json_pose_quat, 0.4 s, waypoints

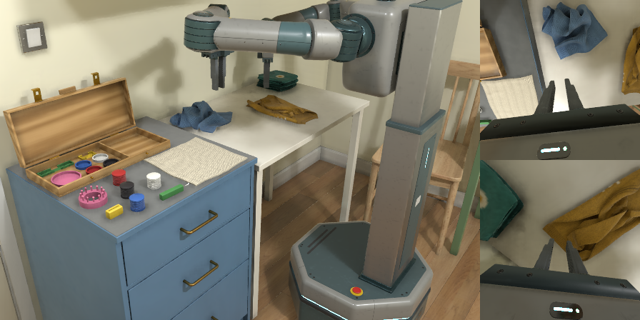R 636 -159 847, 0 0 -100, -62 78 0, 32. L 538 287 972, 0 1 -100, 0 -100 -1, 26. Base. Camera -596 1575 1548, 55 -69 -46, -78 -63 1
{"right": {"position": [0.636, -0.159, 0.847], "rotation": [0.000, -0.328, 0.945, 0.000], "gripper": 0.032}, "left": {"position": [0.538, 0.287, 0.972], "rotation": [0.003, -1.000, 0.002, -0.001], "gripper": 0.026}, "base": [0.000, 0.000, 0.000]}

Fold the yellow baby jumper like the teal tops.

{"right": {"position": [0.646, -0.193, 0.842], "rotation": [-0.001, -0.102, 0.995, 0.001]}}
